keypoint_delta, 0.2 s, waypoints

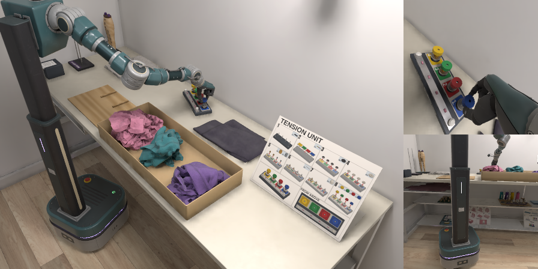R 13 948 1573, -1 100 -1, 68 1 73, 15, tips 15 27 124, 15 68 125, 7 45 63, -10 42 56, -22 41 51. Base. Camera 1827, 0 60 80, 100 0 0

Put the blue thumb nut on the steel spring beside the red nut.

R500505500509500511490500490t501517496i502482495m500499500r499500500l501499501 B500500500
